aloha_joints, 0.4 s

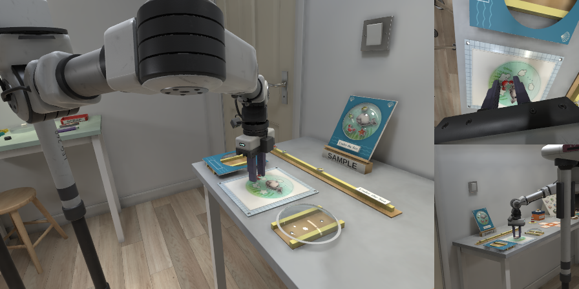R joints 40 99 -104 116 -88 72 -60, 666 120 37, 1 1 -100, 71 70 1, 29. Torso joints 655. Base. Camera 564 -495 357, 0 94 -34, 100 -3 -8
[0.699, 1.732, -1.823, 2.020, -1.543, 1.265, -1.050, 0.26, 0.655, 0.000, 0.000, 0.000]

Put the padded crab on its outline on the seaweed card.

[0.695, 1.727, -1.832, 2.026, -1.551, 1.261, -1.040, 0.24, 0.655, 0.000, 0.000, 0.000]
